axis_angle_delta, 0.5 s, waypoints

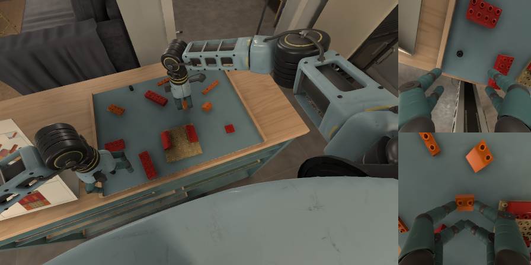R 528 -95 878, 0 0 -100, -100 1 0, 25, tips 19 -19 130, 19 21 131, -19 5 125, -19 -5 125. L 319 180 915, 0 0 -100, 32 -95 0, 80, tips 18 48 131, 19 -48 131, -19 -48 131, -19 48 131. Base. Head -19 63. Camera 114 -20 1446, 43 -15 -89, -33 -95 0

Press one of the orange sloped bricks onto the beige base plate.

right position: -8.0 4.0 4.1; rotation: -0.01 0.00 1.00 35.8; gripper: 1.0; thumb: 0.0 2.7 -1.2; index: 0.0 -4.1 -2.4; middle: 0.0 -2.2 -1.4; ring: 0.0 2.1 -1.4
left position: 0.0 0.0 0.0; thumb: 0.0 0.0 0.0; index: 0.0 0.0 0.0; middle: 0.0 0.0 0.0; ring: 0.0 0.0 0.0
base: 0.0 0.0 0.0
